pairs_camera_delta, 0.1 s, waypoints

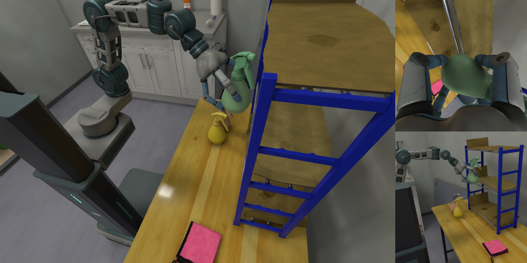R 115 -118 608, 63 74 22, -1 29 -96, 86, tips 0 -52 157, 52 0 157, 0 53 157, -52 0 157. Camera 771, -7 -68 -73

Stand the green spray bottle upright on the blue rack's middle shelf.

position x=+76 y=+34 z=-38 rotation rx=+0.3 ry=+0.3 rz=+0.2 grip=-14 thumb thumb_x=+0 thumb_y=+10 thumb_z=-2 index index_x=-16 index_y=+0 index_z=-3 middle middle_x=+0 middle_y=-17 middle_z=-3 ring ring_x=+16 ring_y=+0 ring_z=-3
